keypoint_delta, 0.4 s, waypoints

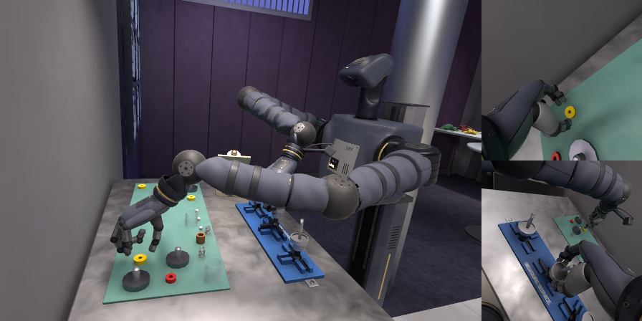R 129 330 729, 0 100 0, -71 0 -70, 37, tips 15 20 124, 24 71 126, 7 72 125, -10 42 56, -22 41 51. L -198 376 557, 0 100 0, 98 0 21, 35, tips 15 -22 124, 24 -72 125, 6 -72 125, -10 -40 66, -21 -39 60. Base. Camera 1281, 2 27 96, 100 -8 0

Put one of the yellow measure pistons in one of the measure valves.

R501509500489500490510500511t501517497i498490498m500493498r500499501l500500500 L500500500t500500500i500501500m500500500r500500500l500500500 B500500500
